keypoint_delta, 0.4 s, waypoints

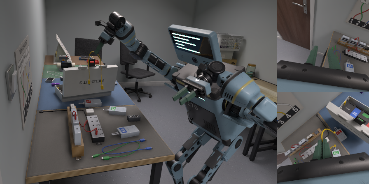R -213 246 1234, -50 87 -4, 7 9 99, 3. L 192 319 798, -75 50 -44, -51 0 86, 30. Base. Camera 630, 3 35 93, 100 -9 0

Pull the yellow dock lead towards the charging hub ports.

R557511451544522535535513525 L500500500
